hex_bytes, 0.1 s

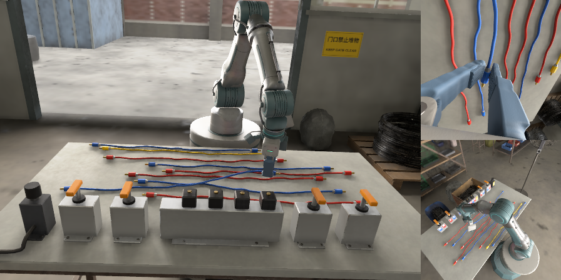R 211 498 899, 5 98 21, 26 -21 94, 13. Base. Camera 1369, 2 40 91, 100 -4 0

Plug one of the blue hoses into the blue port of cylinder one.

7B77BE7EB8207DD8DFFFF800800800
